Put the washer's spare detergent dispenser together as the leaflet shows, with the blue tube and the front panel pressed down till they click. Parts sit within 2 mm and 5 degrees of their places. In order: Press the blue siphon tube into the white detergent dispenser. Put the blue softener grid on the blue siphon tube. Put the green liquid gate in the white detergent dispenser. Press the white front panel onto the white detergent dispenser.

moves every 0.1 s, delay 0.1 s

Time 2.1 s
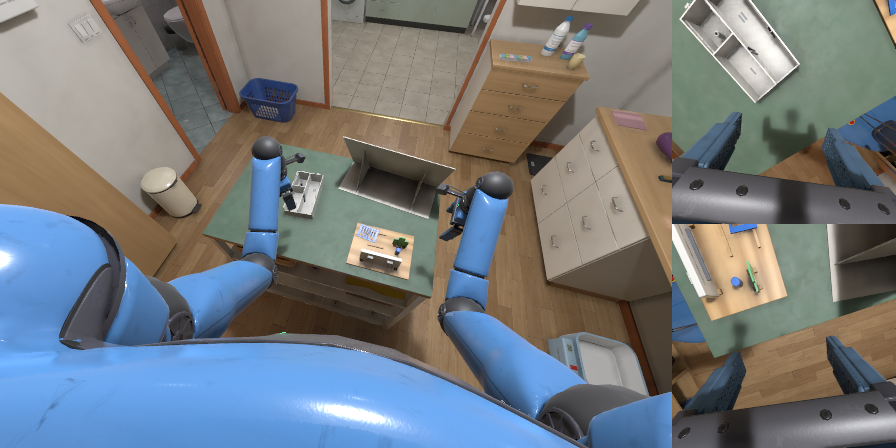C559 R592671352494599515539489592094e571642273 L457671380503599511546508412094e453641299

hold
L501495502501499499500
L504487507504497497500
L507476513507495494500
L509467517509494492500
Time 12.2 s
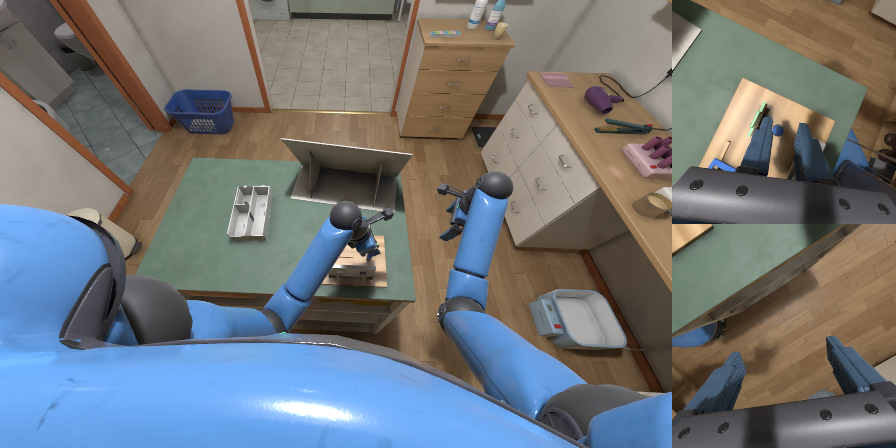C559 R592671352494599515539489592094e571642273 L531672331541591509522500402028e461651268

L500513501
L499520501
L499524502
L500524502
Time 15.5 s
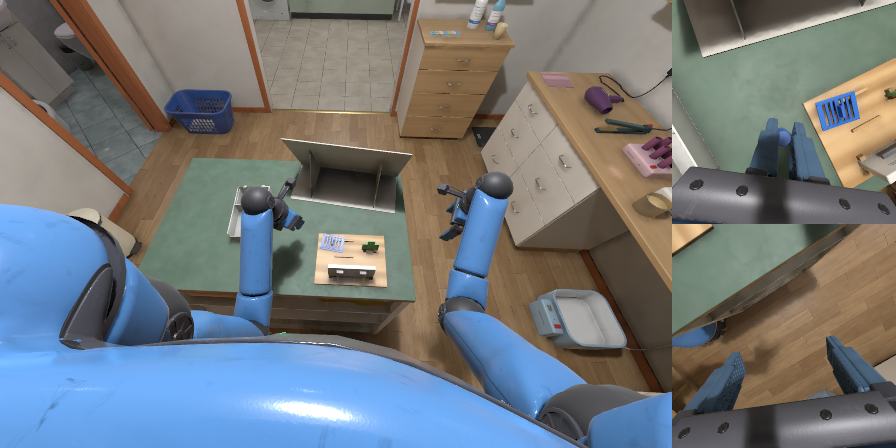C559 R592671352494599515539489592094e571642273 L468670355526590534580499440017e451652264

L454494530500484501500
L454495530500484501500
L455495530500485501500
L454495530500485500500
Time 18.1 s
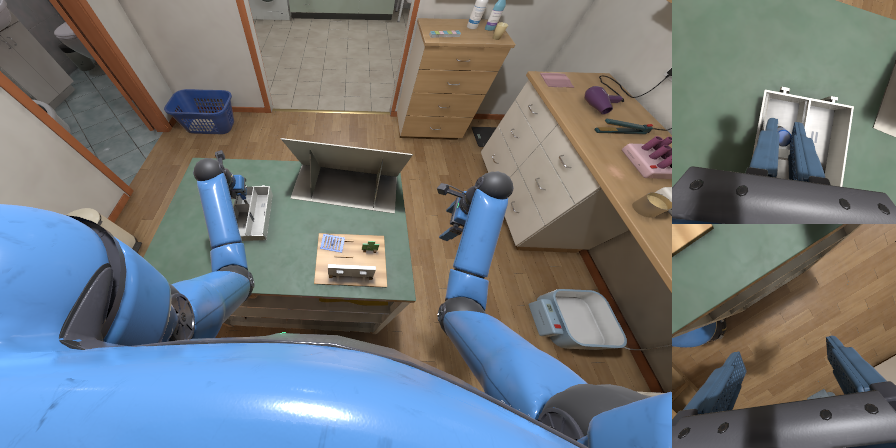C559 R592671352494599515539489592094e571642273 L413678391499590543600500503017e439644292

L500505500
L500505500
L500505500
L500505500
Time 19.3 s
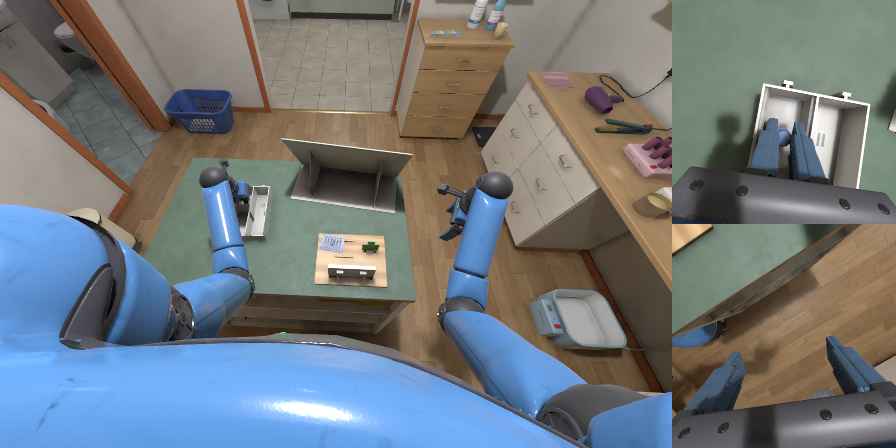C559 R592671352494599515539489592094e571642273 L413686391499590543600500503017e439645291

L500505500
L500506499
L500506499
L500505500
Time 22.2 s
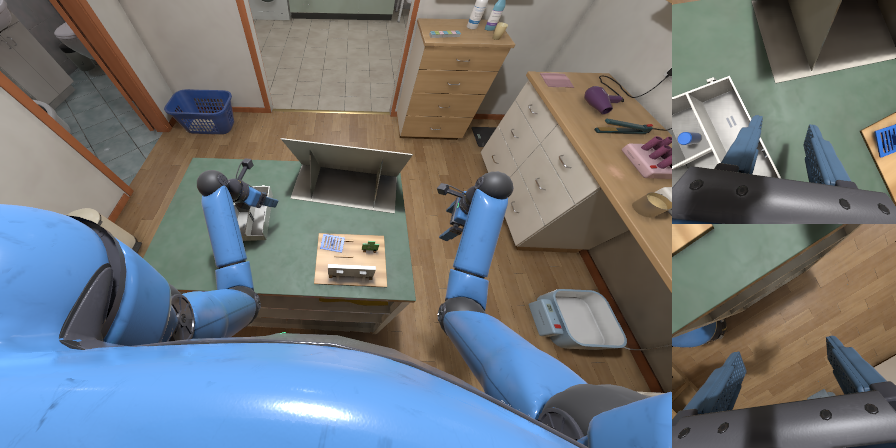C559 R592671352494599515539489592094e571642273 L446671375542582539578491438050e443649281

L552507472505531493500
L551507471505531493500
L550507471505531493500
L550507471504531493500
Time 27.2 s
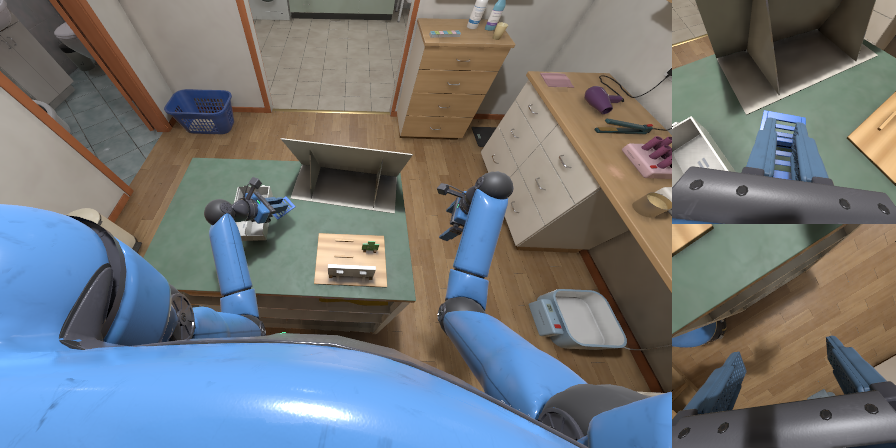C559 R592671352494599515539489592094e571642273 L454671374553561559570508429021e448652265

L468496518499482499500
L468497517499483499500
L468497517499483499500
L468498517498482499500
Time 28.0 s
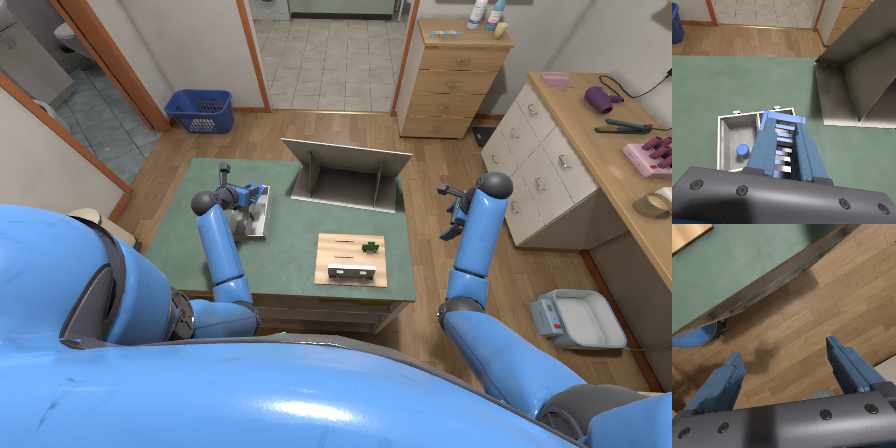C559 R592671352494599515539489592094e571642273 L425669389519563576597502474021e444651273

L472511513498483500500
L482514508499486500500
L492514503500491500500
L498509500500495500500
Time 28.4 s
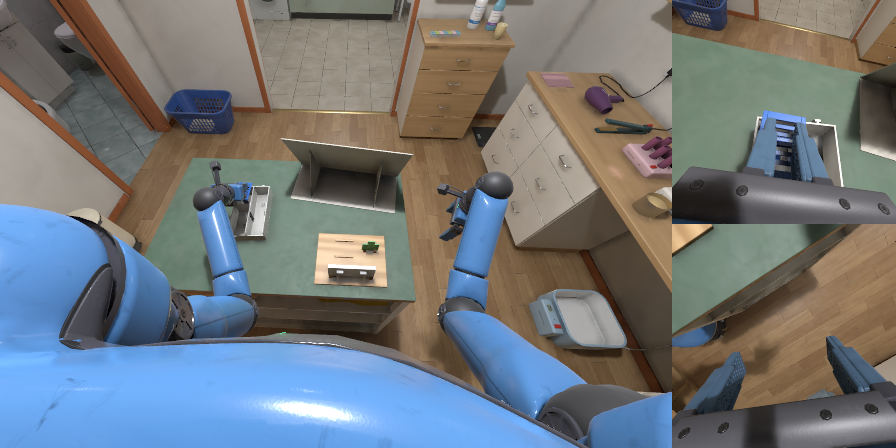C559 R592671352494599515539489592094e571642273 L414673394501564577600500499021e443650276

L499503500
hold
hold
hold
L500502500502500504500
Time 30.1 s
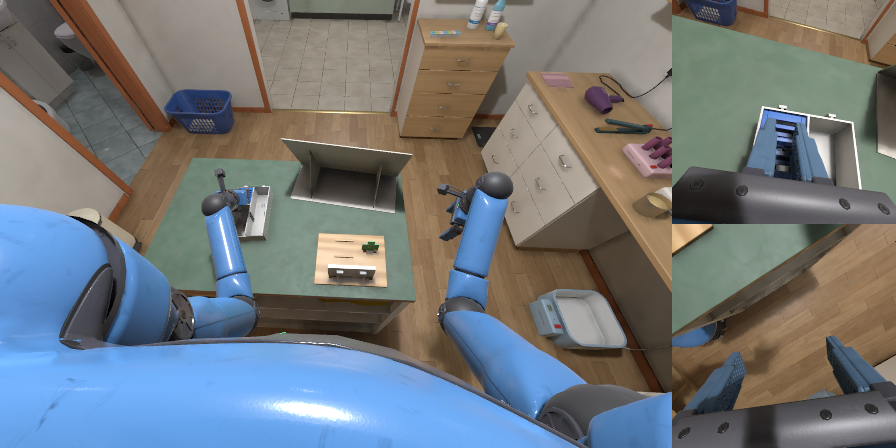C559 R592671352494599515539489592094e571642273 L413681394498565576600500502021e443650275

hold
L500501500499500500500
hold
L500501500499500500511
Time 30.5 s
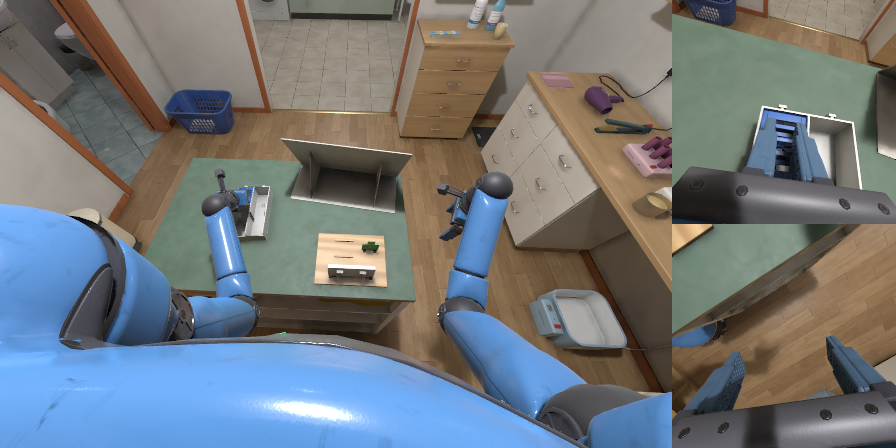C559 R592671352494599515539489592094e571642273 L413681395498565576600500503021e443650276

hold
hold
hold
hold
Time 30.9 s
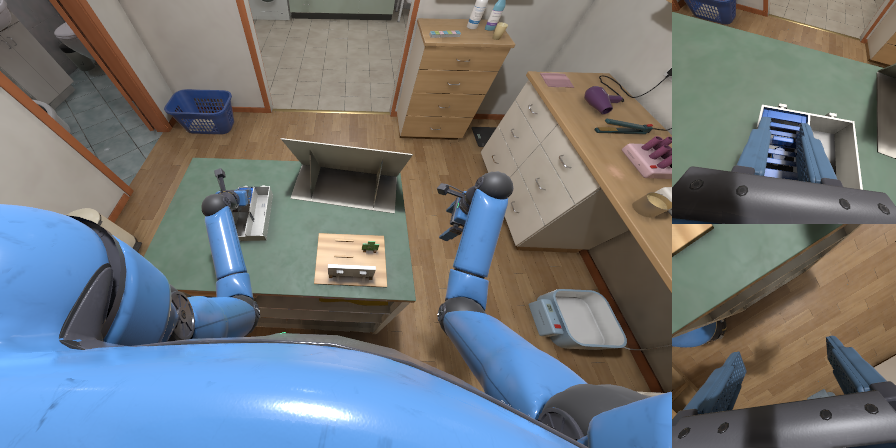C559 R592671352494599515539489592094e571642273 L413682394498565576600500503032e443650276

L500492500
L501483499
L512478495500505500500
L526479489500510500500
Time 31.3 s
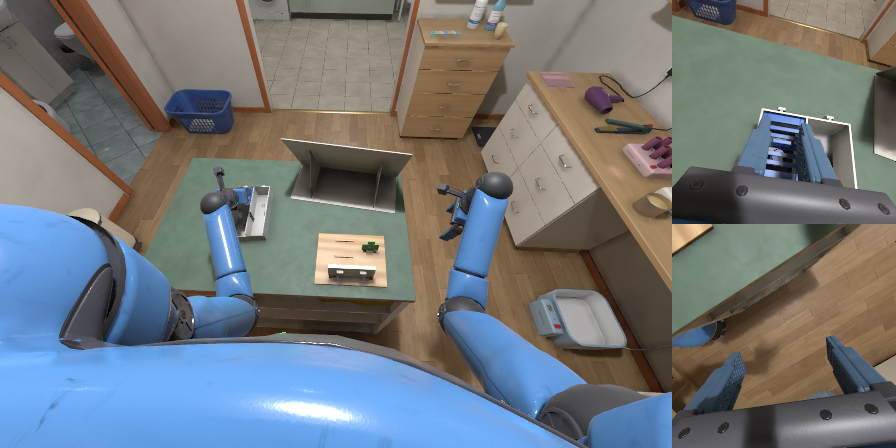C559 R592671352494599515539489592094e571642273 L414678394498565576600500503032e443650276

L536483485501514500500
L542489483500517500500
L544493481500518500500
L545495481500519499500
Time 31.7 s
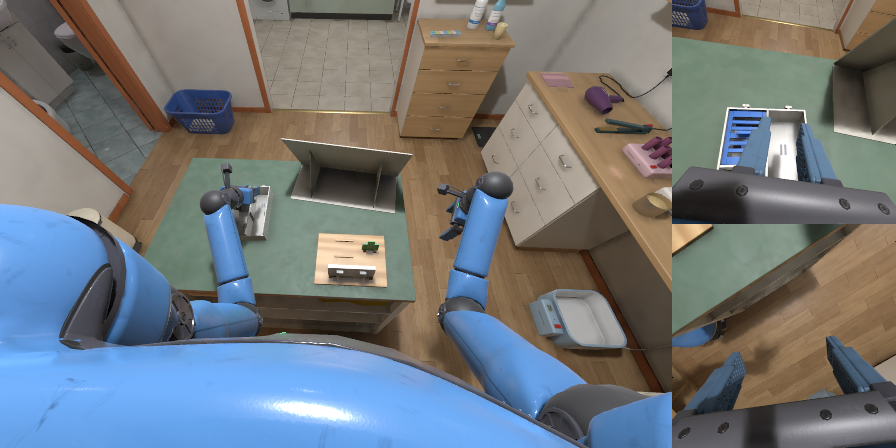C559 R592671352494599515539489592094e571642273 L428671389513565575599500483032e446651271

L545497481500519499500
L545498480500518500500
L545499479500518500500
L545498480500519499500
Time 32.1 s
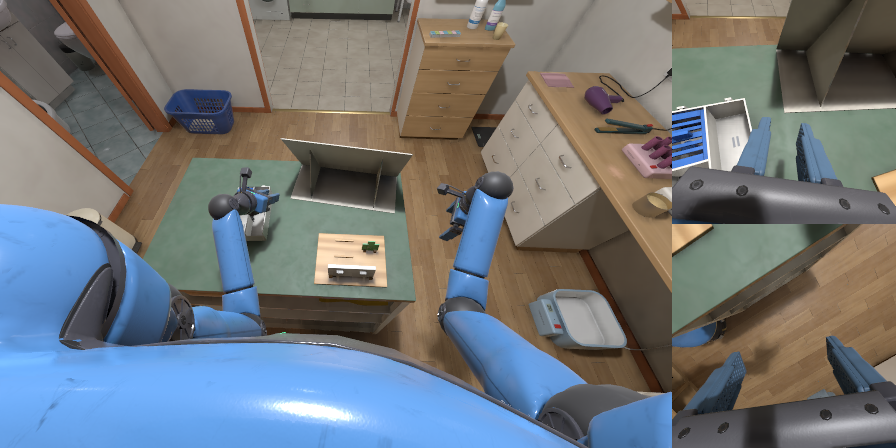C559 R592671352494599515539489592094e571642273 L448670380532565569590500457032e448652265

L544498480500519499500
L544499480500518499500
L544499479500518499500
L544499479500518500500
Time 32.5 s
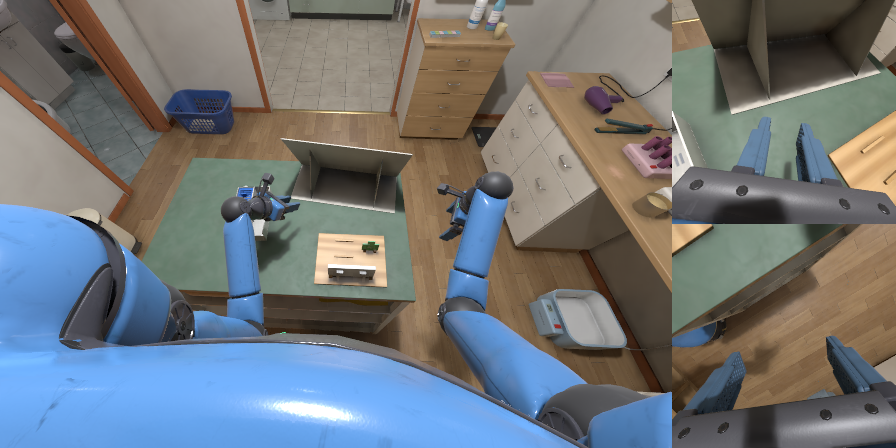C559 R592671352494599515539489592094e571642273 L467669371550565557575500434032e450653262

L544499479500518500500
L543498478500518499500
L543498478500519499500
L543498479500519500500
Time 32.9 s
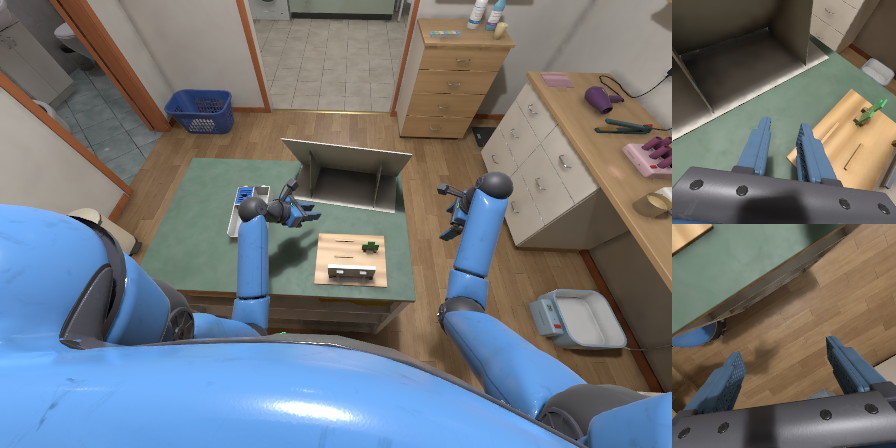C559 R592671352494599515539489592094e571642273 L486668362564565542555500416032e451653261

L543498479500518499500
L542499478500518499500
L542499478500518500500
L541498478500518500500
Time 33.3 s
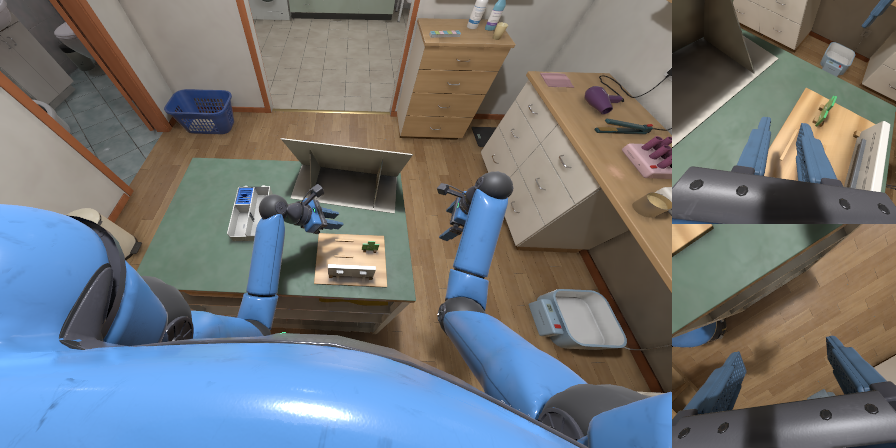C559 R592671352494599515539489592094e571642273 L505668352573565523530500405032e452652263

L539498479500517499500
L536499481500516499500
L529499485500513500500
L519499490500509500500
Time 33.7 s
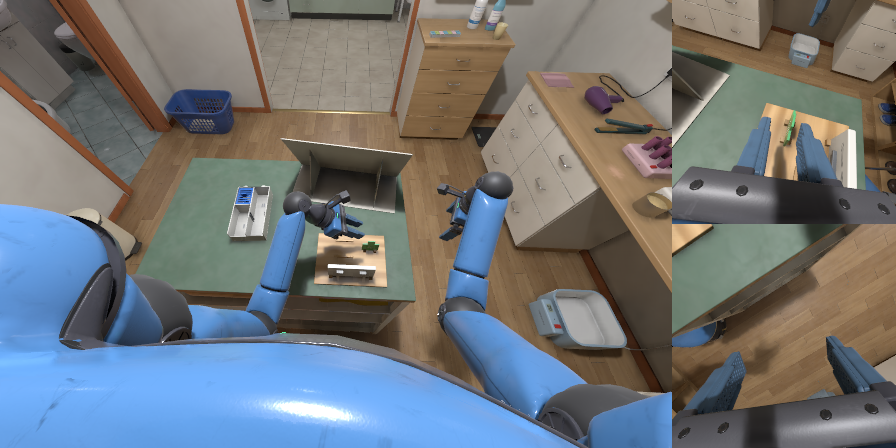C559 R592671352494599515539489592094e571642273 L523667343576564503504500400032e455652268

L510499495500505500500
L504499498
L501499499
hold
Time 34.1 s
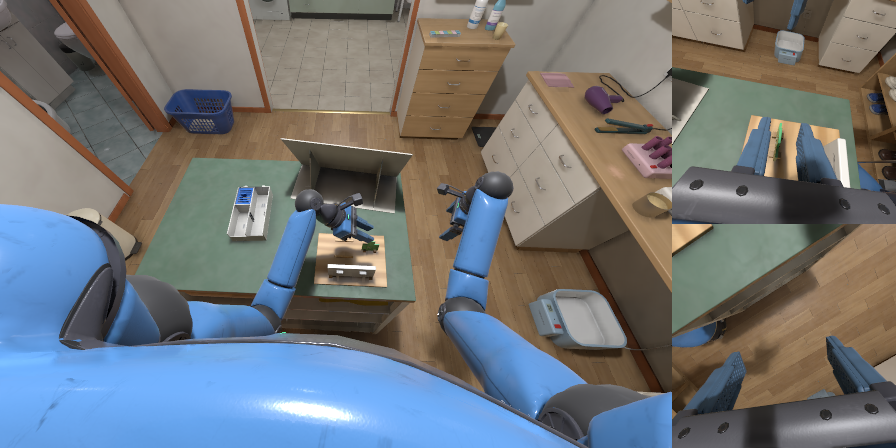C559 R592671352494599515539489592094e571642273 L528667340576565497495500400032e457651270

hold
L506506500
L511513500500500499500
L511520500
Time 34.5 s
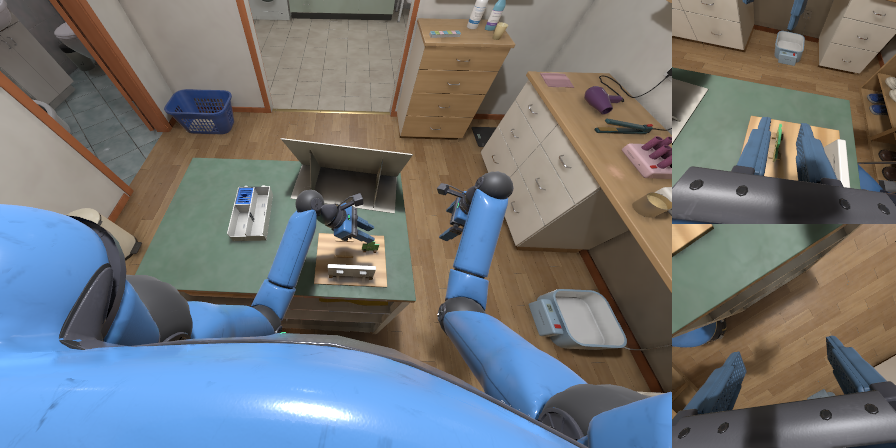C559 R592671352494599515539489592094e571642273 L529668340576565497495500400032e457651270

L508523500
L504521499500499500500
L501516499
L499508500
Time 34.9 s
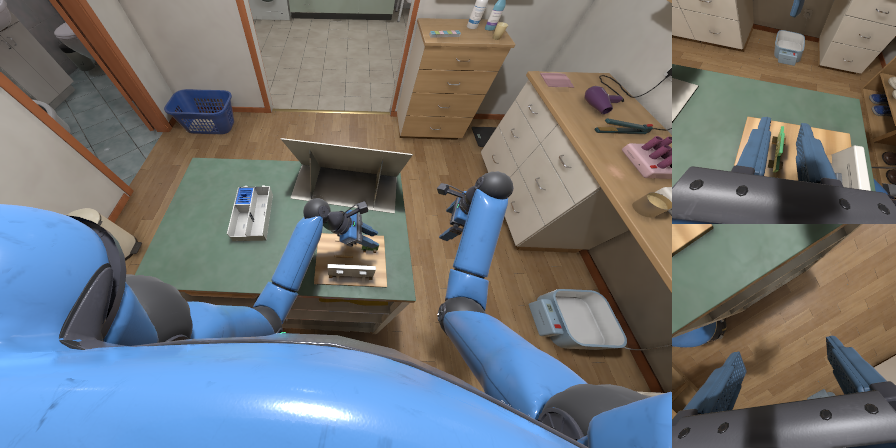C559 R592671352494599515539489592094e571642273 L533677340577564497496500400032e457651269

L499503500
hold
L500500499500500500468
hold
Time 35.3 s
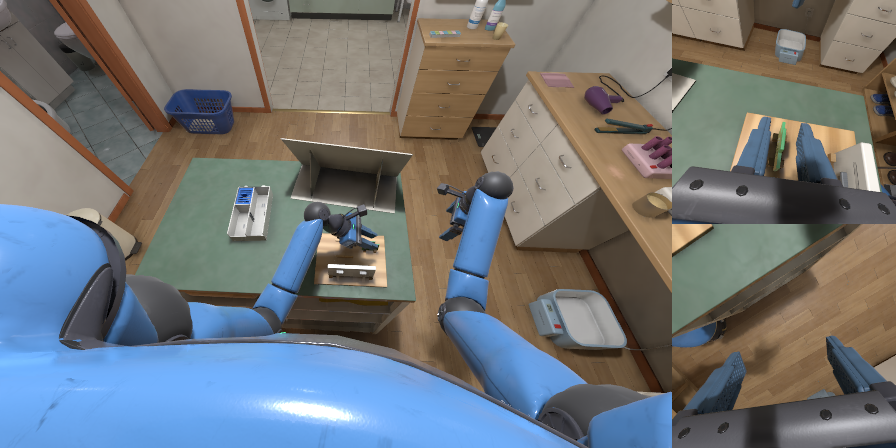C559 R592671352494599515539489592094e571642273 L533680340577564497496500400032e457652269

L500499500
hold
hold
hold
hold
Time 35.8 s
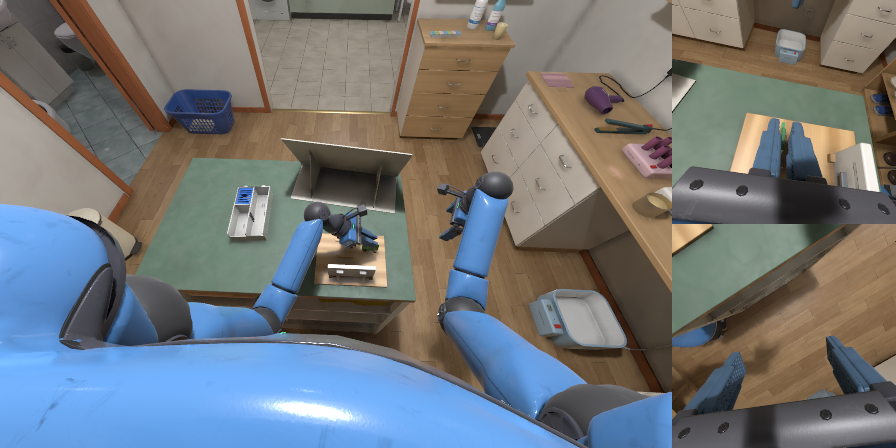C559 R592671352494599515539489592094e571642273 L533680340577564497496500400006e457652269

hold
L500498500
L500490500
L498481501
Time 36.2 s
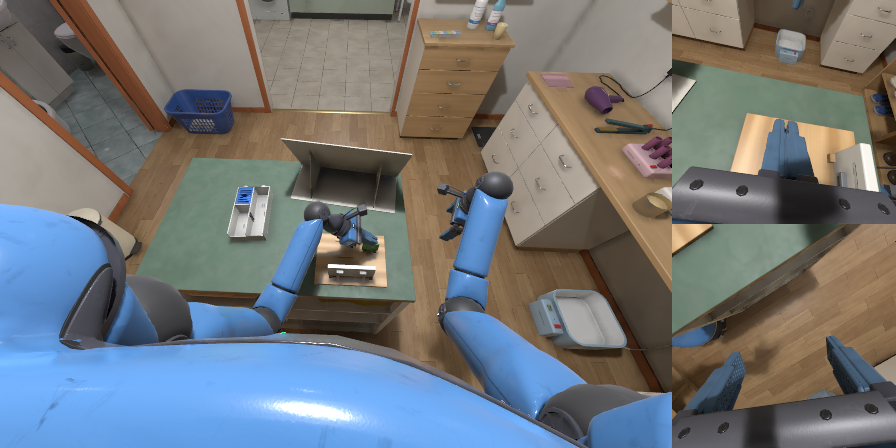C559 R592671352494599515539489592094e571642273 L533679340577564497496500400003e457652269

L486476506500495500500
L474476513500490500500
L466483516499488500500
L464491517499488500500
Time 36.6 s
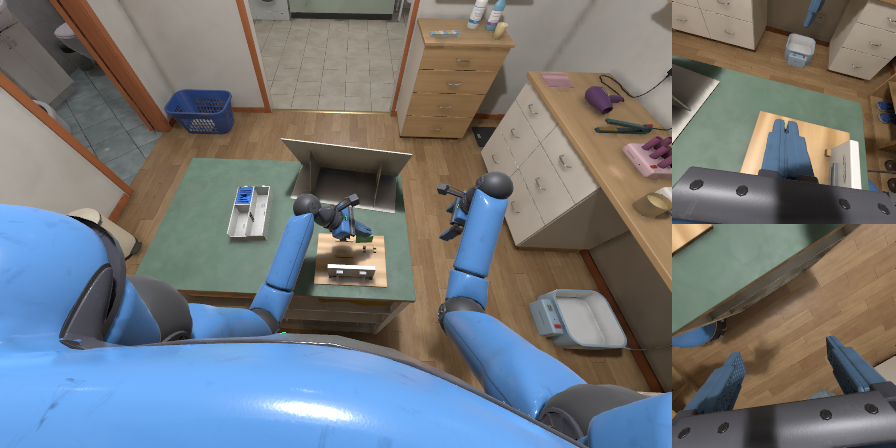C559 R592671352494599515539489592094e571642273 L525669344577564505506500400003e456652268

L470496514500489500500
L480499510500492500500
L491500505
hold
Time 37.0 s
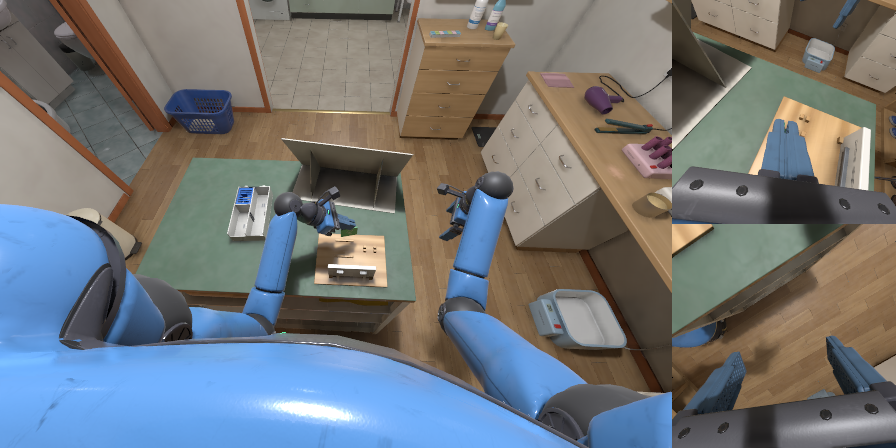C559 R592671352494599515539489592094e571642273 L514668349576564515520499402003e454652266

hold
hold
hold
B499503499
B497509497
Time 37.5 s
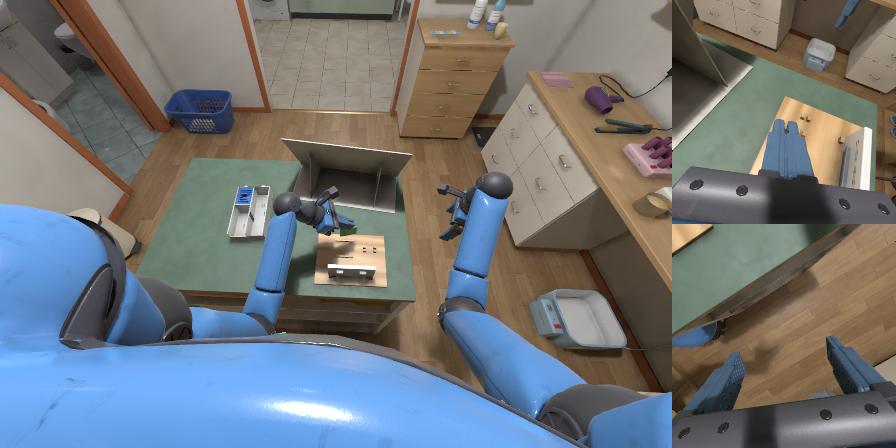C559 R592671352494599515539489592094e571642273 L514668349575564515520499402003e453652266

B495517495
B493523494
B491529492
B489535490
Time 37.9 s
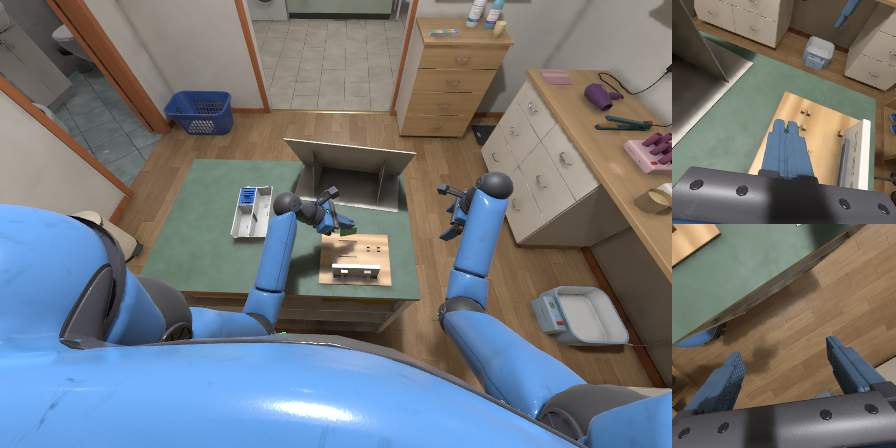C559 R592672352493599515539489592094e570642273 L513668349575564515520499402003e452652266

B487540488
B486543487
B485546487
B485549486
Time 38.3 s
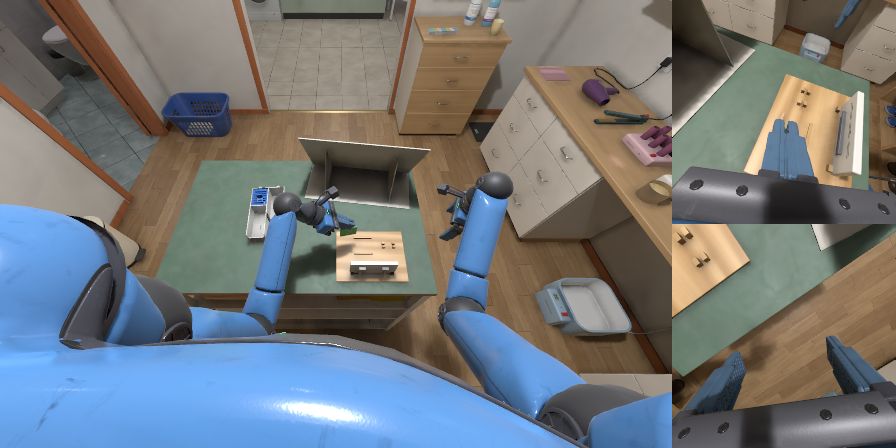C559 R592671352494599515539489592094e571642273 L514668349575564515520499402003e453652266

B484552485
B484553485
B484552485
B484550485
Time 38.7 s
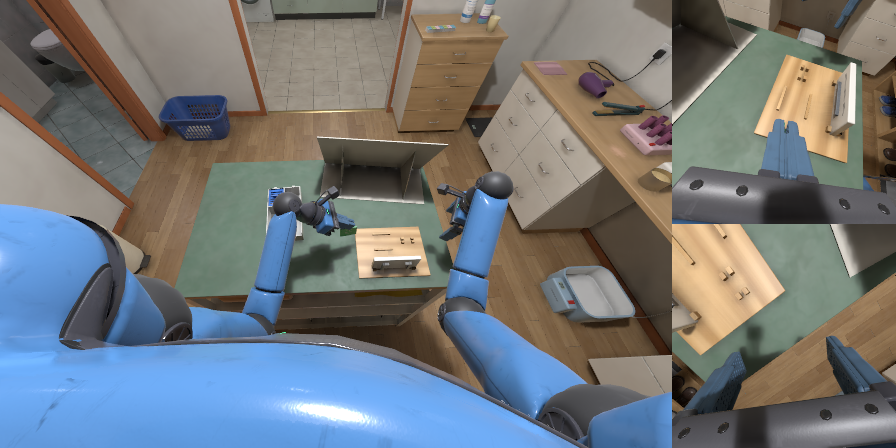C559 R592671352494599515539489592094e571642273 L514668350575564515520499402003e453652266

B485549486
B486546487
B487542488
B488538489
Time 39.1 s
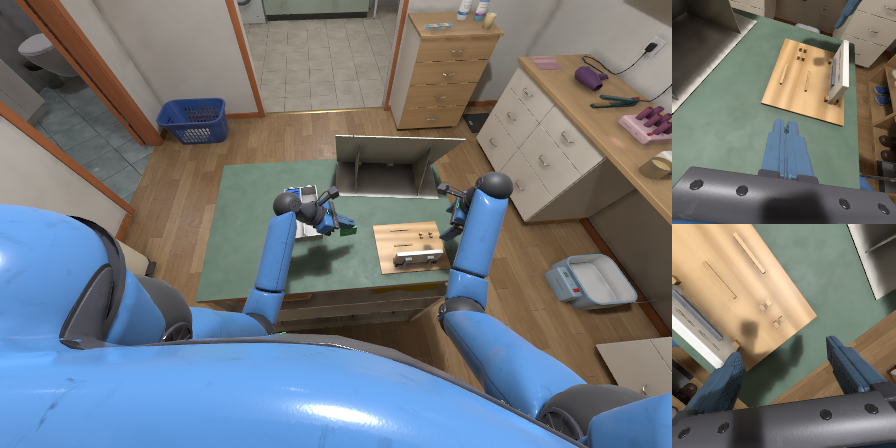C559 R592671352494599515539489592094e571642273 L514667350576564515520500402003e454652266

B489534490
B491528492
B493521494
B495514496
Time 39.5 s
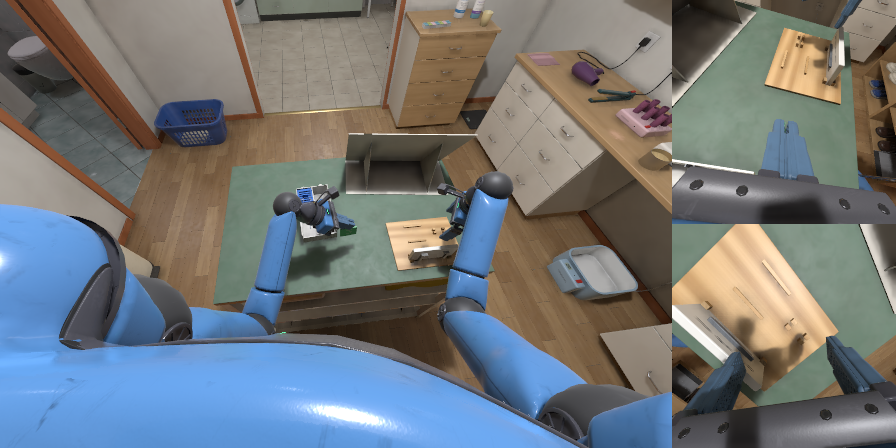C559 R592671352494599515539489592094e572642273 L514667350576564515520499402003e454652266

B497508497
hold
hold
hold
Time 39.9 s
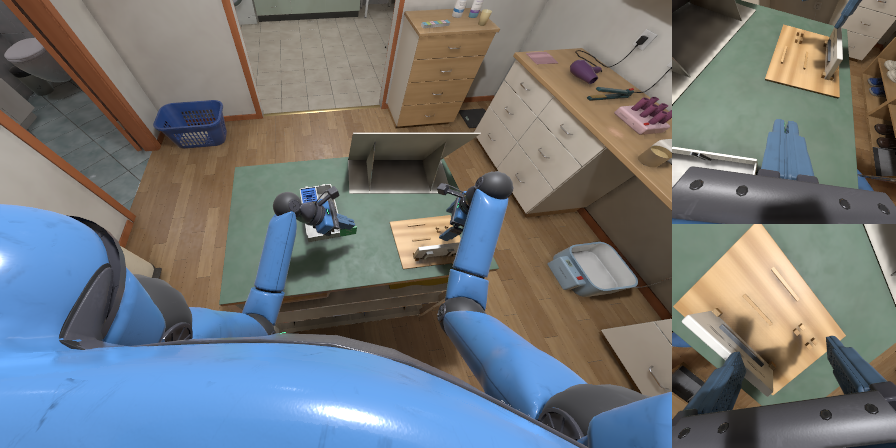C559 R592671352494599515539489592094e571642273 L514667350576564515520499402003e454652266

hold
hold
L499491500
L499481501
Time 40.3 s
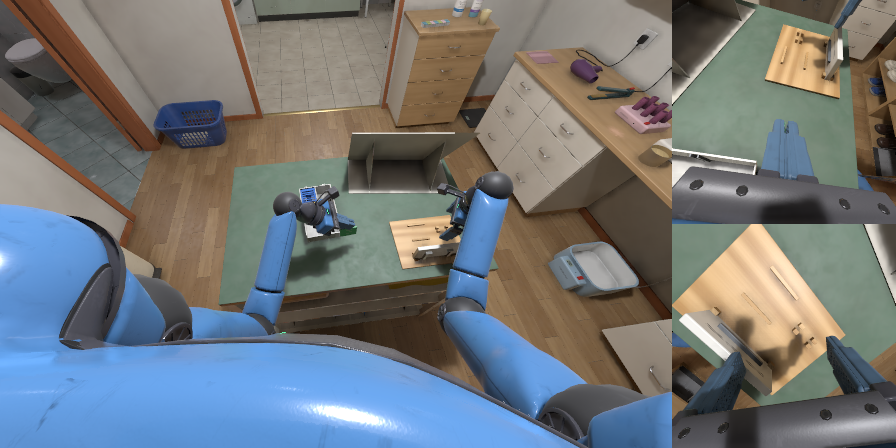C559 R592671352494599515539489592094e571642273 L514668349575564515520499402003e453652266

L497471505
L493466511
L484473523
L476485533
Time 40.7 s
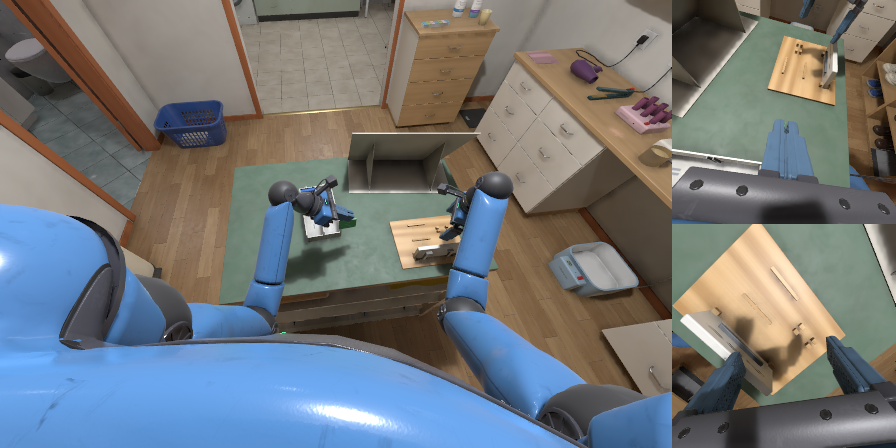C559 R592671352494599515539489592094e571642273 L512656352575564515520500402003e454651272

L473501538
L474513538
L478520532
L483522524
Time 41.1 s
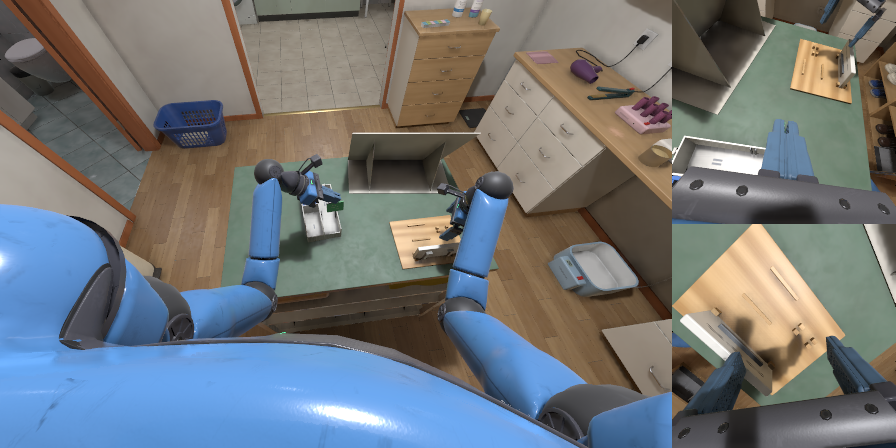C559 R592671352494599515539489592094e571642273 L501655367576564514519499402003e453648285

L490520514
L496515506
L499509501
hold
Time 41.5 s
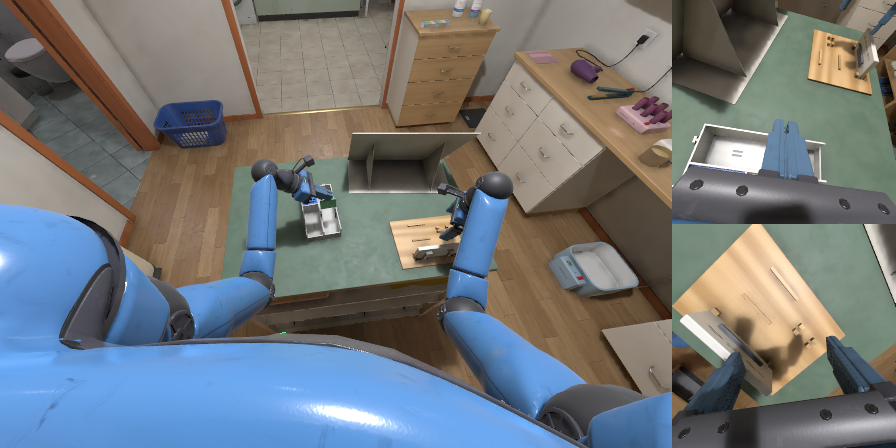C559 R592671352494599515539489592094e571642273 L496664375576564515519499402003e451646289

L500501500
hold
hold
hold
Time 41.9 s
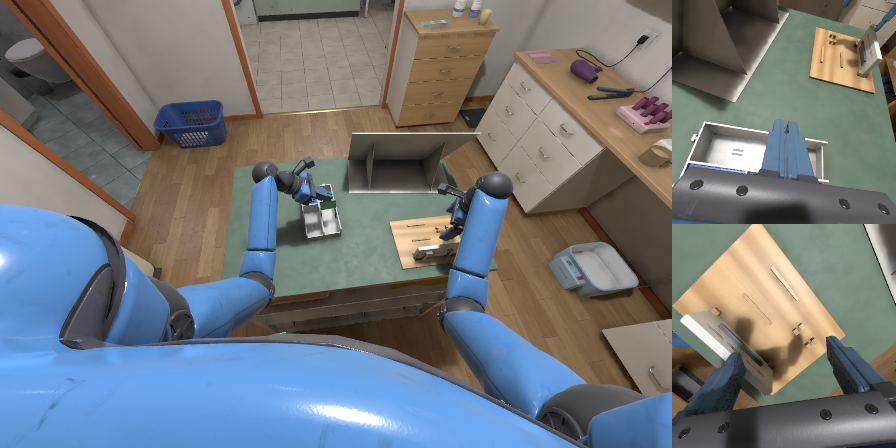C559 R592671352494599515539489592094e571642273 L496665375575564515520499402003e451646289

L499500499500500499500
L499502499501500497500
L499503498501500495500
L498503499501500495500
L499504499
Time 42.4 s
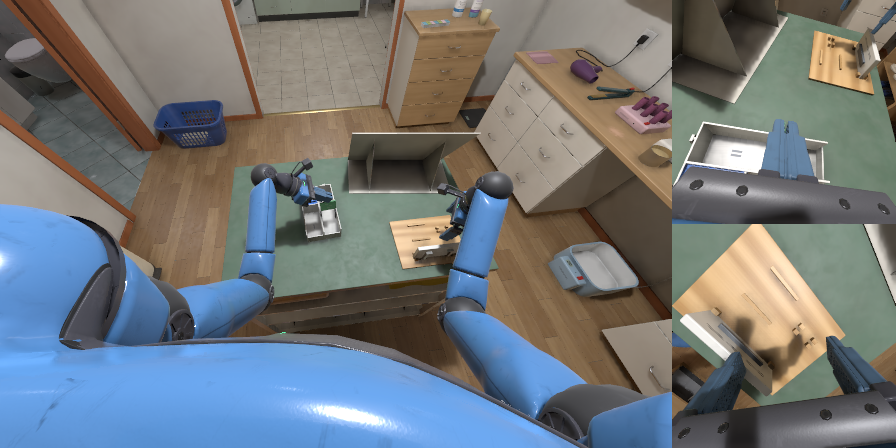C559 R592671352494599515539489592094e571642273 L496666375578561515520499402003e451647288

L500505499
L499504499
L498502500
L499503500500500502500
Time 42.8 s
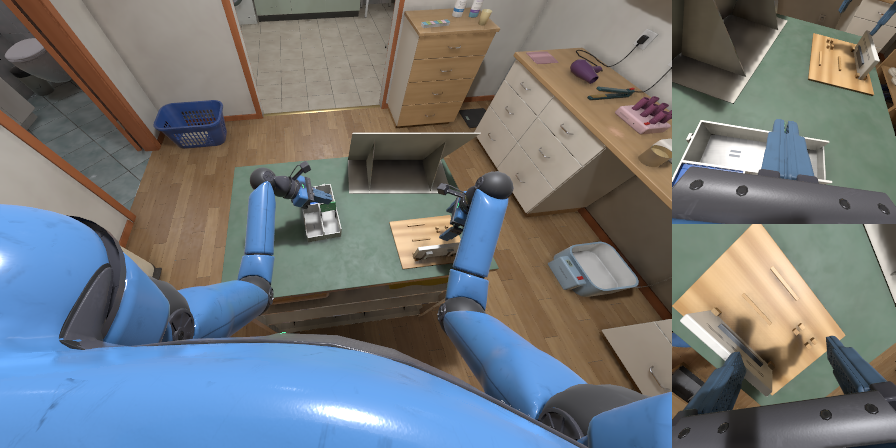C559 R592671352494599515539489592094e571642273 L495668374579559516520500402003e450647287

L501504500500500504500
L503504500499500504500
L503504500499500504500
L502505500
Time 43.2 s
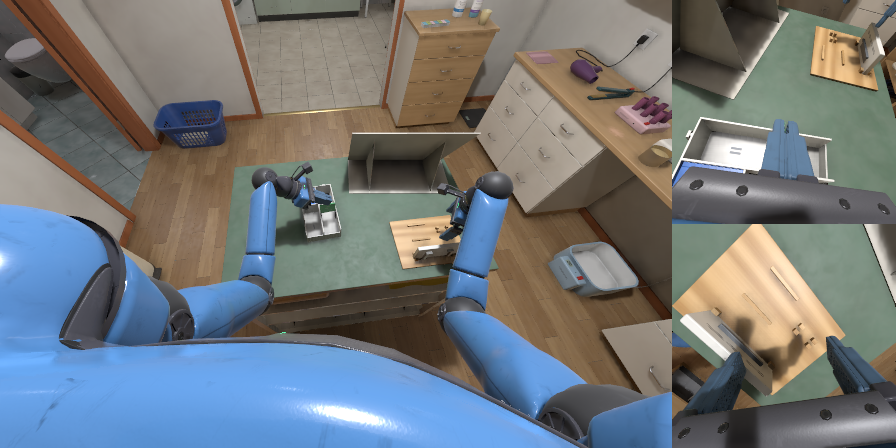C559 R592671352494599515539489592094e571642273 L496669375577562515520500402003e451647287

L500505500
L500505500
L500506500
L500506500
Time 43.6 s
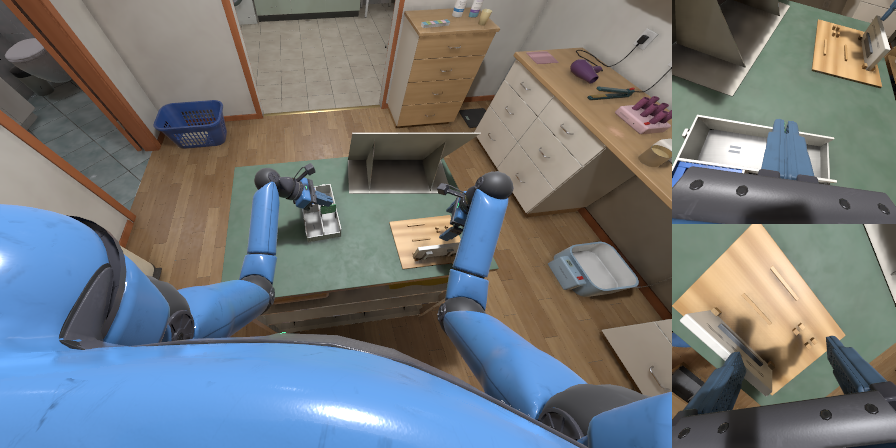C559 R592671352494599515539489592094e571642273 L496672375575564515520500402003e451647287

L500505500
L500505499
L500505499
L500505500
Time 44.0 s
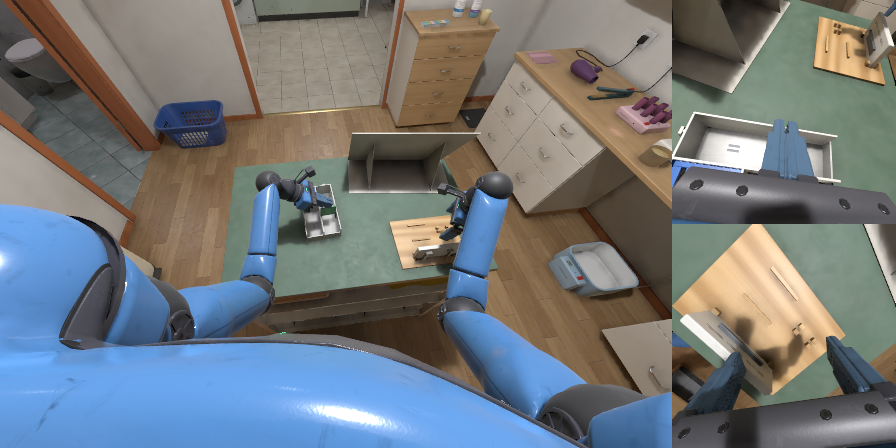C559 R592671352494599515539489592094e571642273 L496674375576564515520500402003e451647287

L500505500
L500505500
L500506500
L500506500
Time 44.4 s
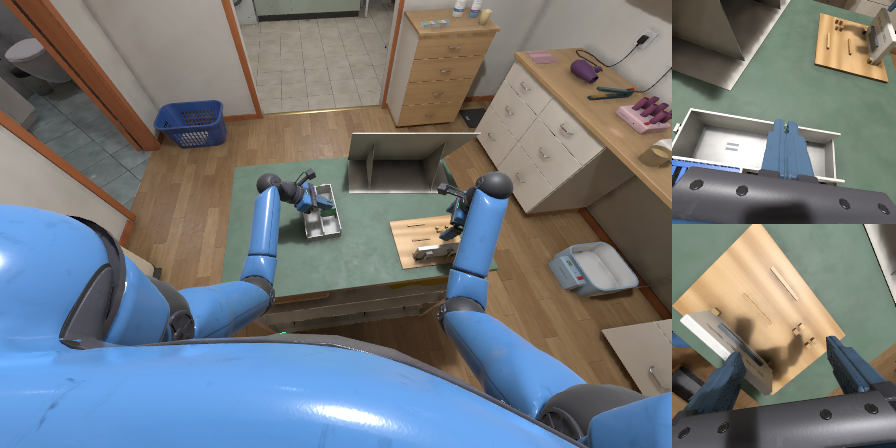C559 R592671352494599515539489592094e571642273 L496677375576564515520500402003e451647286

L499505499
L499505499
L500505500
L500505500
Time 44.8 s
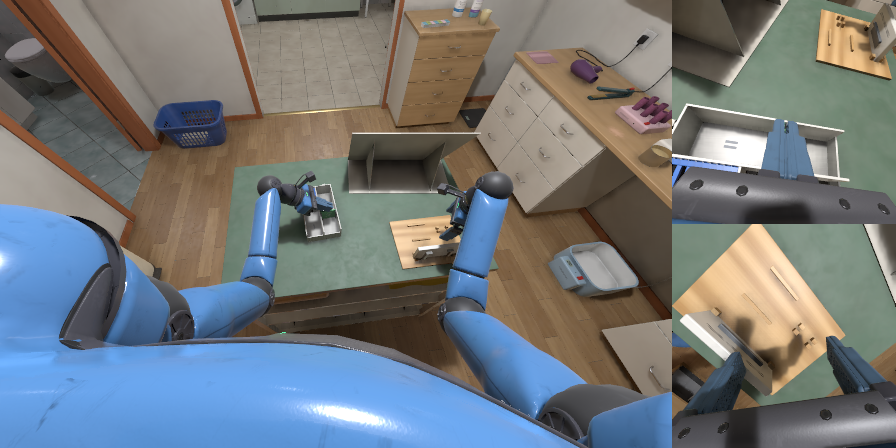C559 R592671352494599515539489592094e571642273 L496679374576564515520500402003e451647286

hold
L500501500
hold
hold
R503491500504505505500 L500500500500500500511
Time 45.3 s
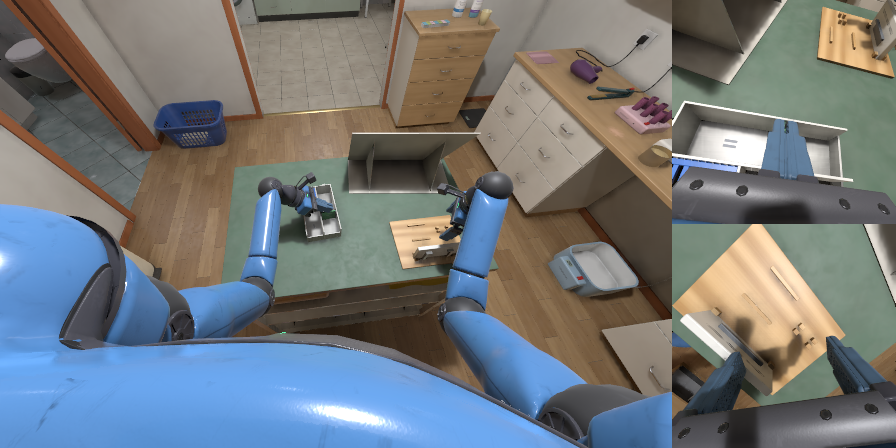C559 R592671352494599515539489592094e571642273 L496681375575564515520500402003e451647286

R507483499509510510500 L500498500
R517482496511514515500 L501490500
R527484493512517520500 L504481498500500500539
R533488491513519522500 L517477492
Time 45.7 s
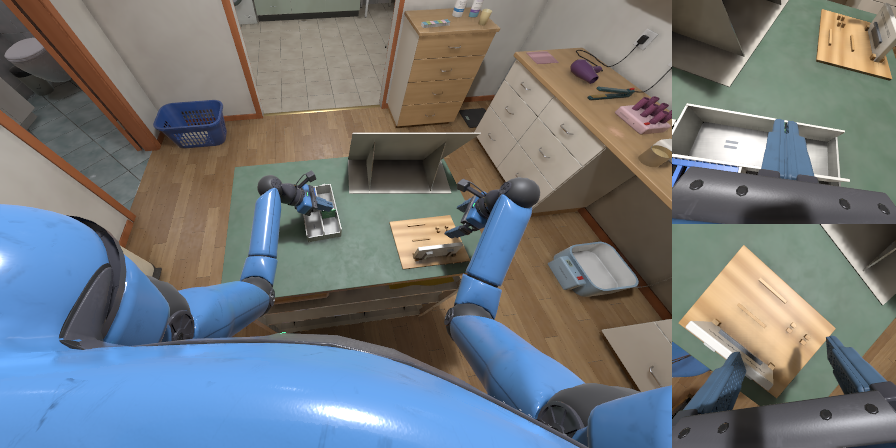C559 R598665351480594529556486582094e575643270 L497678374575564515520500402005e452647286

R535493491514520522500 L532478485
R535496491515519521500 L543484481500501500500
R533497492514518519500 L548490479
R527498494511515515500 L549493477500501500500
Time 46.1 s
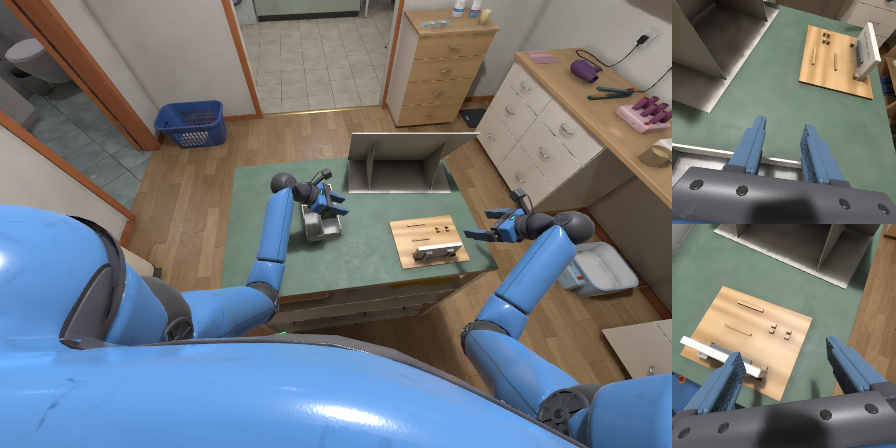C559 R612662347465575556580493559094e581645261 L511670368575564514519500402042e454648283

R519499496507510511500 L549495477500502500500
R509499498504505505500 L550497478
R503499499501502501500 L550498478500501499500
R500500500 L549498477
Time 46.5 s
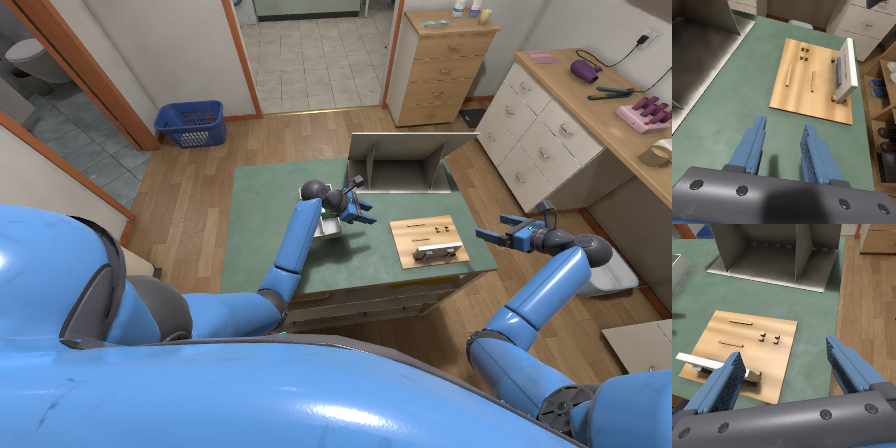C559 R619661346463564567588500548094e583645256 L533668358575565513517500402042e460649279

L549497477500501500500
L550497478500502500500
L550498478
L550498477
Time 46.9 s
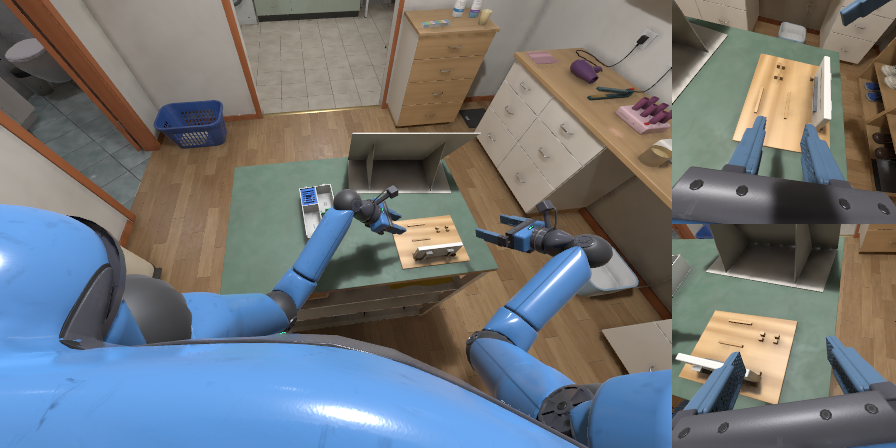C559 R620661346463564567588500548094e583645256 L556667348576565511515500401042e466649278

L549498478500501500500
L545498480
L539498482500501499500
L529498486
